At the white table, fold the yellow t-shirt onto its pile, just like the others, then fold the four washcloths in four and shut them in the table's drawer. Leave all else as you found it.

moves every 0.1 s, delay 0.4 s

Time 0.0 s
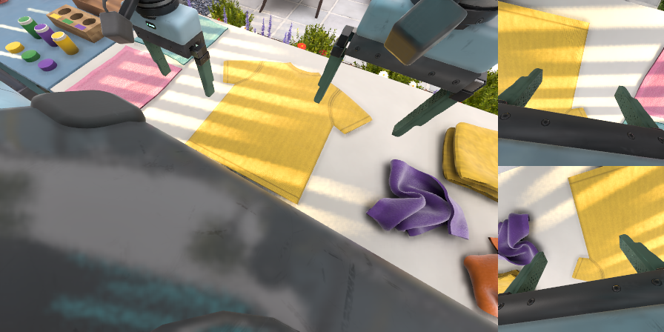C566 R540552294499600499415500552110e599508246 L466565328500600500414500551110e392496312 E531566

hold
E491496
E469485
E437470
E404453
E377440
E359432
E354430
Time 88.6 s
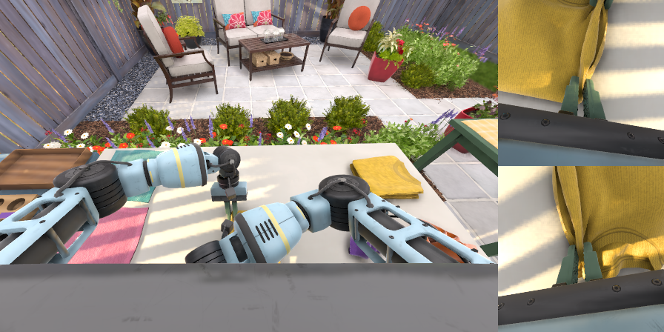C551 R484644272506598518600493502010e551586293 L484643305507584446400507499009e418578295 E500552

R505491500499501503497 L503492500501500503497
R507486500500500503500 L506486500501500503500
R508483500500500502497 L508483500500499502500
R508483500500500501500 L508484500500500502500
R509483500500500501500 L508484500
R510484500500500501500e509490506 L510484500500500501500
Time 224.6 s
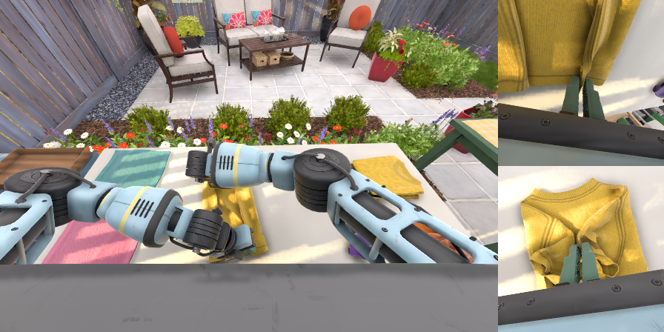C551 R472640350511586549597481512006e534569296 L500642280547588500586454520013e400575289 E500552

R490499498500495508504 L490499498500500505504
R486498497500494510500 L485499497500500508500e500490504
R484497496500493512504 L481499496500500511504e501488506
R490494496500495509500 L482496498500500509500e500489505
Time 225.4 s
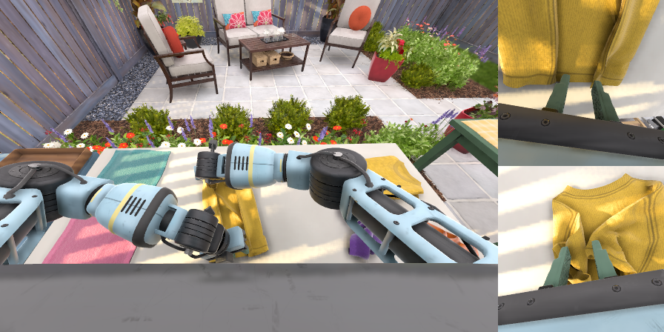C551 R464638349484586549597504525034e543570298 L490640278533594500592467520034e398570290 E500551

R503486498500498501503e509490504 L496488502500500503500
R508491500499497500500e512491504 L493491505501503501500
R513494502498495499500e516493504 L487493509502507500504
R521495503496492498500e524493505 L479494514503511500500
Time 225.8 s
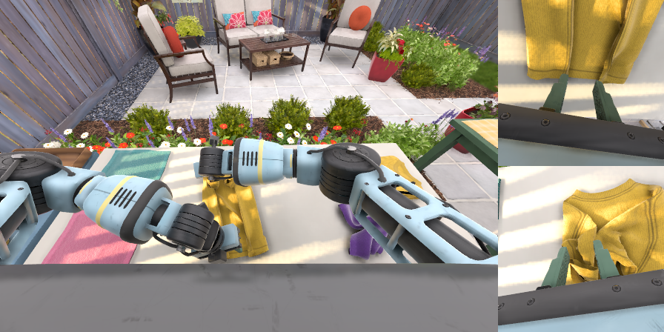C551 R464631347478584549596508528038e548567300 L486634279527596500594474520038e397564292 E500552

R527493504495489498504e529490505 L474492518503514501503
R530493504495488498500 L472491520504515501500
R530493504495488497500 L471491521504516500500
R531493504494488497500 L470491520504516500500
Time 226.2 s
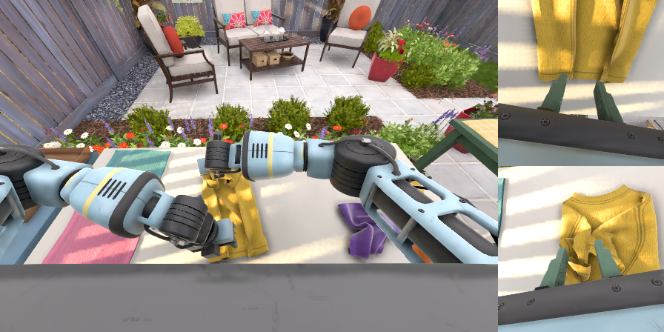C551 R470628348476586544593508535041e556564302 L480631282526597500596474510042e392559290 E500552

R530492504494488497504 L471490520504516500504
R531493504495488497500 L471491520504516500500e481483483
R530493504495488497500 L472491520505516500500
R531493504495488497500 L472490520505516500500
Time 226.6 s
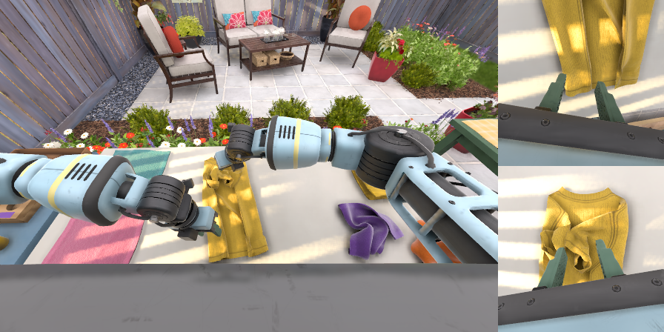C551 R483625350472590533586509551045e569560303 L468626291526597500596474486044e381550283 E500552

R531492505495488497504 L470490520504516501504
R531492504495488497500 L470491521504516501500
R531492504495488497500 L472491521504516500500
R532492504494488497500 L471491520504516500500
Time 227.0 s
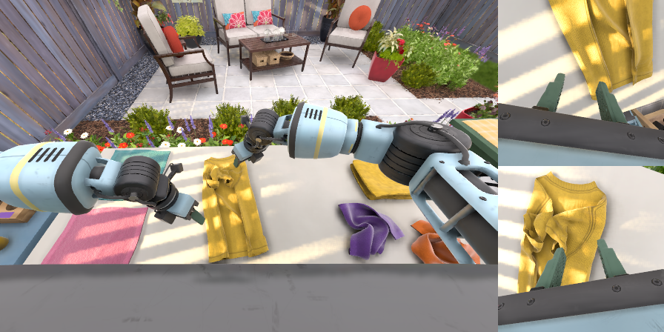C551 R497621351471593520576510565049e579557302 L455622300526596500589476462048e372544275 E500552

R530493504494489497500 L472491519504515500500
R524495503496491497500 L478493516504512500500
R517496502497493498503 L484495512503509501503
R510497502 L491497506501505501500
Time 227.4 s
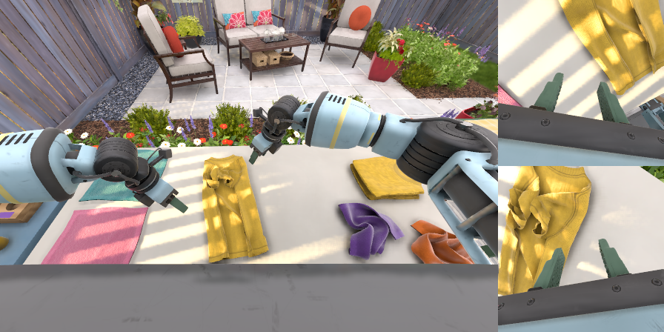C551 R510617353472596507563513576053e585554301 L442618309526597500578479441052e367542267 E500552

R504499501500499500500 L497499502500502500500
R500500500
hold
hold
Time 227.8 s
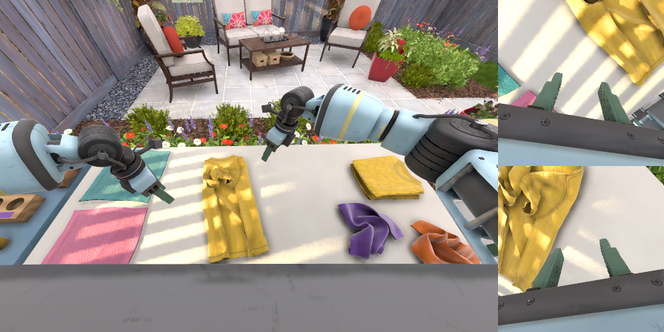C551 R518615354474597500556515582056e587553300 L435615314526597500569482430055e365542265 E500552

hold
B500501501
B503505505
B509513514
B515521523
B518527530
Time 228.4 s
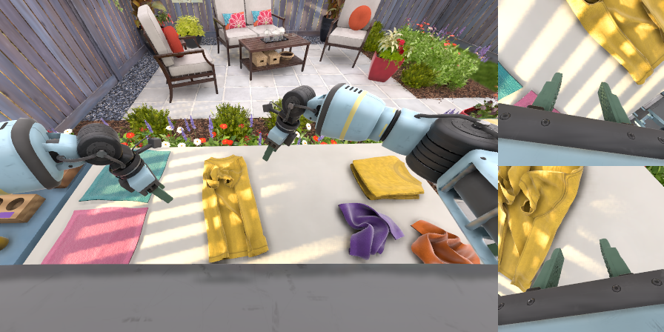C551 R518615354474597500555515582056e587553300 L434615314526597500568481429055e365542265 E500552

B519529532
B518527530
B515522525
B510514516
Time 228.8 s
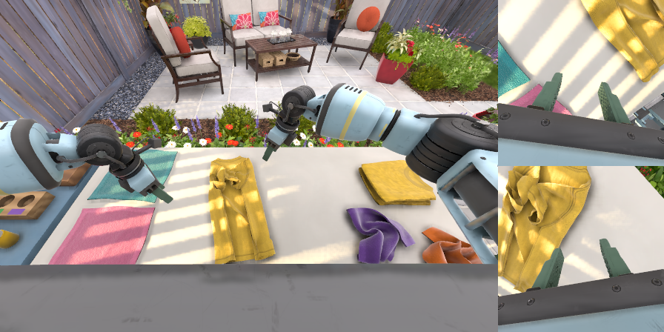C551 R518615354474596500555515582056e584553303 L434615314526597500568482429055e362542264 E500551

hold
hold
hold
hold
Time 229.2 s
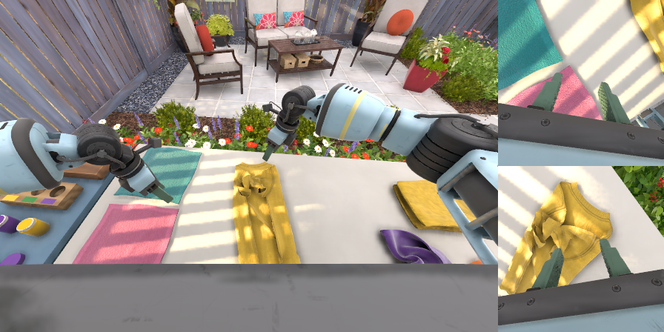C552 R519615354474597500555515582056e587553301 L435615314526597500568481429055e365542264 E500552

hold
hold
hold
hold
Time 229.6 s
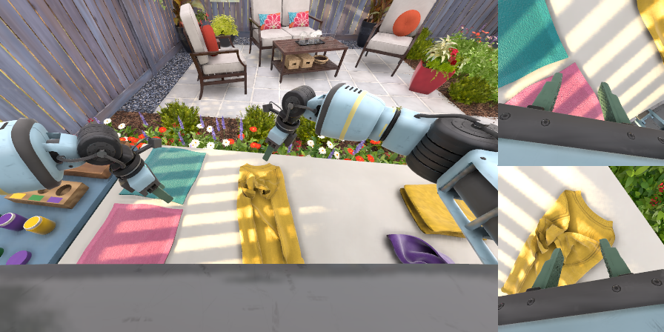C551 R518615354474596500555515582056e587553301 L434615314526597500568482429055e365542265 E500551

hold
hold
R506500499501498500500 L510500506501503499500
R514500498501495501500 L522500513502506499500
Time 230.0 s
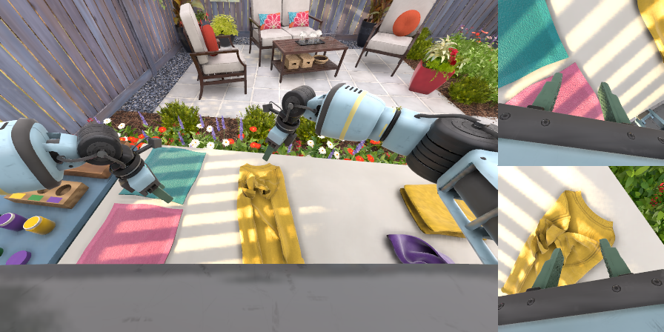C551 R518615354474596500555515582056e587553300 L435615314526597500568481429055e365542265 E500552

R521501498502491502500 L534501520503509499500
R524502498502489502500 L541501525504511498500
R522502498503488502500 L544501527504512497500
R518502499503488503500 L541502525504512498500e533502532
